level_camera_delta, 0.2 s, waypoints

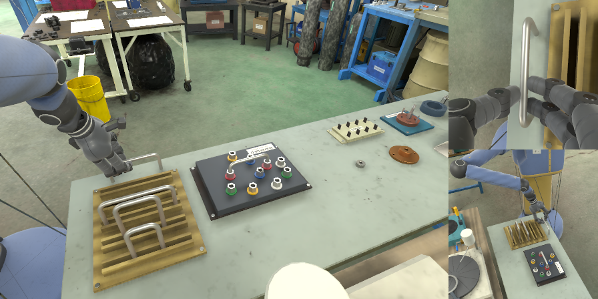R -292 492 558, 13 91 40, 33 34 -88, 4, tips 0 -14 176, 15 13 178, -15 12 178. Camera 562, -1 63 78, 100 1 0

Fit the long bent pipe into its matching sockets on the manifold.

R500487499500498500496t500521489i500482492m500481492
